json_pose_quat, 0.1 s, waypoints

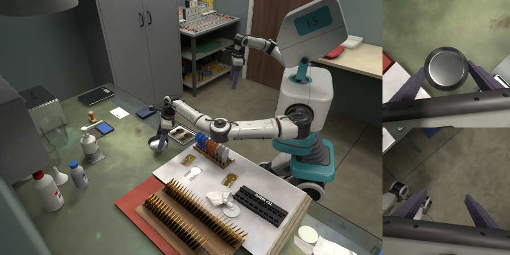R 422 -228 203, 10 4 -99, 34 -94 0, 100. L 692 258 53, 29 16 -94, 48 -88 -1, 107. Base. Camera 138 1174 942, 30 -74 -60, -94 -35 -3
{"right": {"position": [0.422, -0.228, 0.203], "rotation": [0.009, -0.984, -0.171, -0.054], "gripper": 0.100}, "left": {"position": [0.692, 0.258, 0.053], "rotation": [0.045, -0.955, -0.243, -0.164], "gripper": 0.107}, "base": [0.000, 0.000, 0.000]}

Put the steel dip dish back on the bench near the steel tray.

{"right": {"rotation": [0.014, -0.984, -0.168, -0.053]}, "left": {"position": [0.698, 0.259, 0.015], "rotation": [0.044, -0.952, -0.252, -0.167], "gripper": 0.097}}
